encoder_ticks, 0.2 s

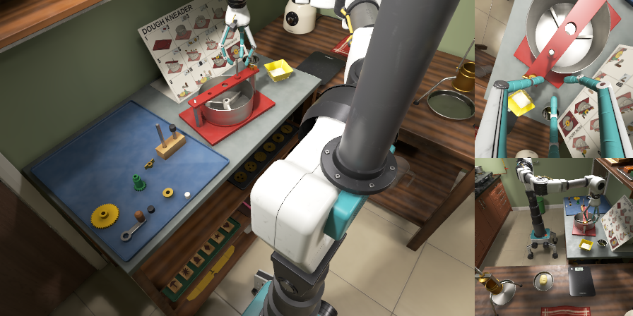R joints 89 64 -92 83 90 -87 20, 590 -513 993, 0 1 -100, 100 -2 0, 49, tips 0 -31 200, 27 16 199, -26 15 199. Torso joints 425. Base. Camera -73 263 1677, 43 -47 -78, -77 -63 -5
3063,2776,1002,2997,3070,1060,2280,49,0,-31,200,27,16,199,-26,15,199,425,0,0,2048

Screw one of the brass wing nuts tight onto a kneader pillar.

3074,2809,1002,3038,3071,1051,2288,46,0,-26,198,27,16,199,-27,15,199,424,0,0,2048
